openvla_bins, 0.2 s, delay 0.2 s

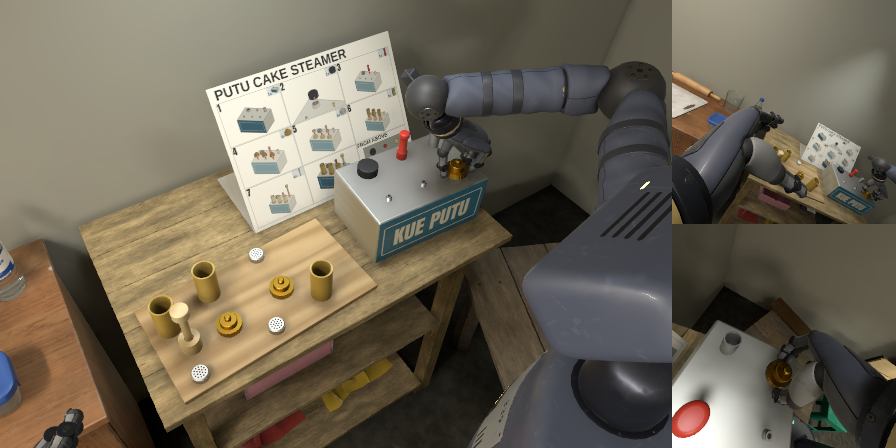R 240 -113 1075, -2 67 75, 94 -24 24, 45, tips 10 17 124, 25 76 125, 7 77 126, -10 43 56, -22 42 51. L -168 193 439, 36 -44 82, 89 43 -16, 96, tips 15 12 123, 21 -106 124, 4 -106 125, -13 -107 122, -28 -104 102. Camera 859, 2 -66 -75

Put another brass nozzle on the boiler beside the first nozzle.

128 127 127 128 128 128 148 128 128 128 128 128 128 127 128 128 128 127 131 129 127 131 128 128 128 128 128 128 255 128 128 128 128 128 128 128 128 128 128 128 128 128 128 128
